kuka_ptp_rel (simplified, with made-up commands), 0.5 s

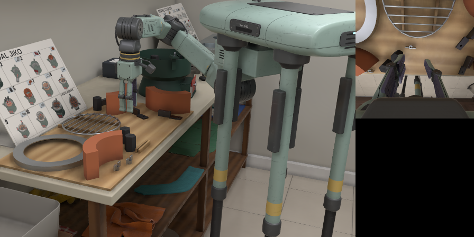R joints -6 112 -68 120 120 -97 94, 337 349 122, 1 0 -100, 61 -79 1, 47. Torso joints 601. Base. Camera -934 1023 606, 78 -53 -35, -55 -83 3

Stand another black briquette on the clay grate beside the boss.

PTP_REL {A1 -10.73, A2 -2.21, A3 -3.10, A4 -3.63, A5 -3.85, A6 -0.60, A7 6.71}
